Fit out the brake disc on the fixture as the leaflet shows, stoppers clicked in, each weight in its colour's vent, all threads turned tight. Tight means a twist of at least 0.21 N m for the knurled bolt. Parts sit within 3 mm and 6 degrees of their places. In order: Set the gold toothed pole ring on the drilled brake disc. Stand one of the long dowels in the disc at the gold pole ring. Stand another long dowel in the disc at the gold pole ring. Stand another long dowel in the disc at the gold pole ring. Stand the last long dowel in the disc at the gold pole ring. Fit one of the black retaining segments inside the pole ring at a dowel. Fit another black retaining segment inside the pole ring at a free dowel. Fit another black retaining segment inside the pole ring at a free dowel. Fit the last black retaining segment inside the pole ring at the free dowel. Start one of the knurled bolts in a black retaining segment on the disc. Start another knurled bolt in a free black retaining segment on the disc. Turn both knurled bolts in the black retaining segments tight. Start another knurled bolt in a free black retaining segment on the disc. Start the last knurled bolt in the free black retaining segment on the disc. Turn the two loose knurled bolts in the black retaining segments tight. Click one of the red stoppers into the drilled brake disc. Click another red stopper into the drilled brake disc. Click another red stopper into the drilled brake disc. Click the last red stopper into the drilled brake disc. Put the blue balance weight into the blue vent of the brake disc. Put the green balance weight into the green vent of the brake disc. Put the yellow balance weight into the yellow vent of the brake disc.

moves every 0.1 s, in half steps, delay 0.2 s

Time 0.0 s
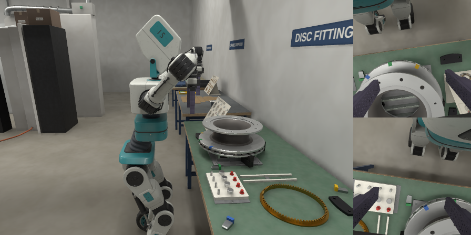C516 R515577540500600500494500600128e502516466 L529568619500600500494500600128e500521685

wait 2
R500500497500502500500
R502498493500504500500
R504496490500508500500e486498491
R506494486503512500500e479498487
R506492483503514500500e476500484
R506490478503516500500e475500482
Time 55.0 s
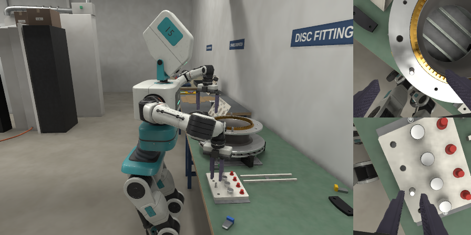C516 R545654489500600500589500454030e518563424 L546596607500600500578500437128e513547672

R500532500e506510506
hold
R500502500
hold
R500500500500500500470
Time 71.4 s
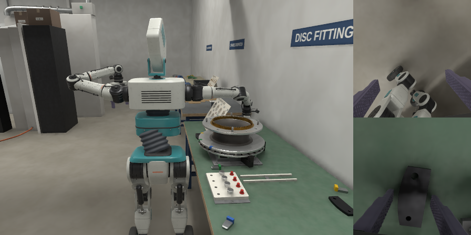C516 R634667674500600500486500401072e600568614 L392596647500600500551500586128e333547604

hold
R500498500500500500470
hold
hold
hold
hold
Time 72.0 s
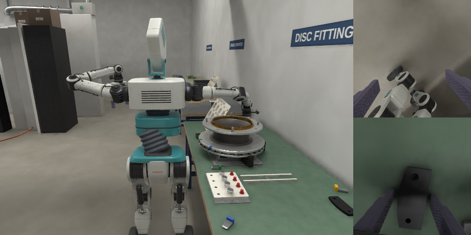C516 R634667673500600500486500401059e600568614 L392596647500600500551500586128e333547604

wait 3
R501474501
R506444503
R515410507
R521388510e503468494 Le501500501
R508384503
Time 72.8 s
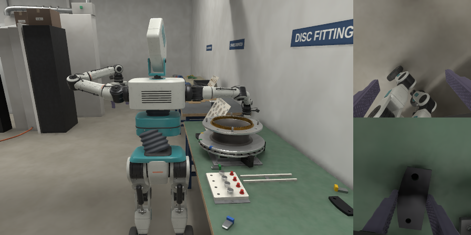C516 R634662674500600500486500401053e600566612 L392596647500600500551500586128e333547604

R492392494
R483418491
R482446495
R489474500
hold
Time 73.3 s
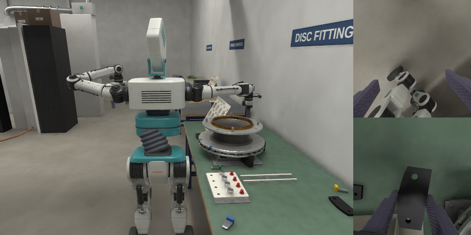C516 R635634674500600501486501401053e602560606 L392596647500600500551500586128e333547604

R500496500
hold
hold
hold
R497496500
hold
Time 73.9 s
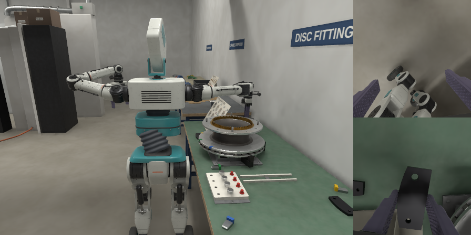C516 R634631674500600500486500401053e603559605 L392596647500600500551500586128e333547604

hold
hold
B498500496
B493500487
R500496497 B485500473
R502496493 B478501460
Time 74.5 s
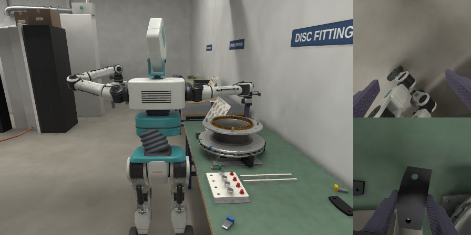C516 R634631673500600500485500401053e603559604 L393596647500600500551500586128e333547604

L501498499 B472501448
R500494497 B467502439
B463502433
R500494497 L500500497 B461503430
B461503429
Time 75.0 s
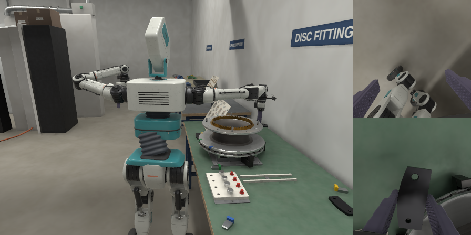C516 R648631630500600500469500405053e606560568 L406596646500600499565500576128e340547614

B463502431
B466502436
B470502444
R497496503 B475501454
B482501466
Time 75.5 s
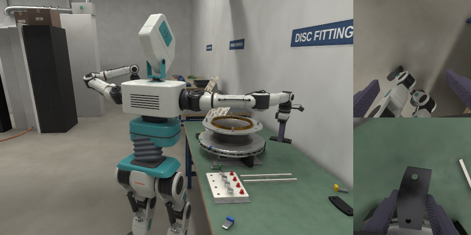C516 R654631553500600501443501418053e594560501 L427596637500600500584500555128e356547627

L499500501 B489501479
R500496506 L497502503 B496500490
B500500488
R501496504 B501500474
R499498496 B500500456
